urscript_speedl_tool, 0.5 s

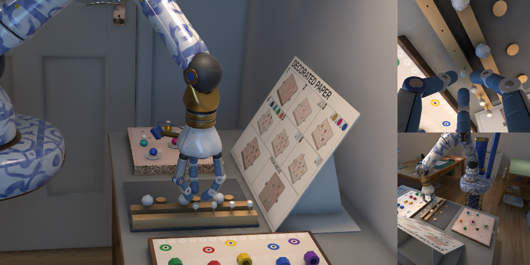R 26 611 1204, 0 100 0, 75 0 66, 21, tips 0 -18 146, 16 9 146, -16 9 147. Base. Camera 1474, 2 37 93, 100 -5 0

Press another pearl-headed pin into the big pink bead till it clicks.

speedl(in_tool([0.000, 0.000, 0.020, 0.00, 0.00, 0.00]), a=5)
rq_move(217)
set_thumb([0.000, 0.000, 0.000])
set_index([0.000, 0.000, 0.000])
set_middle([0.000, 0.000, 0.000])
set_base([0.000, 0.000, 0.000])
